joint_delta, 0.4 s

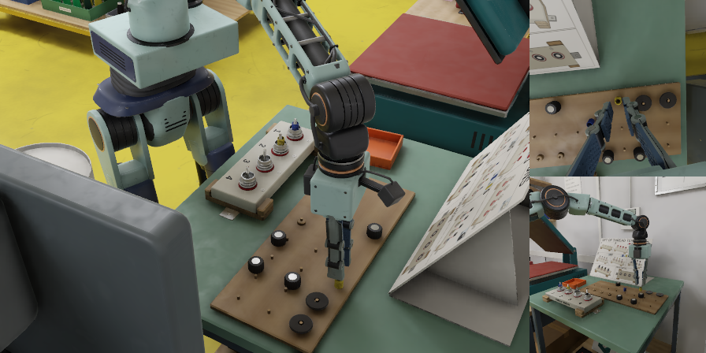R joints 5 70 -16 38 18 71 -44, 726 -114 66, 5 2 -100, 48 -88 0, 22. Torso joints 443. Base. Camera 1208 -640 771, -62 49 -61, 63 78 -1

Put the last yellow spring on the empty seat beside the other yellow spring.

R502510507520505461493500
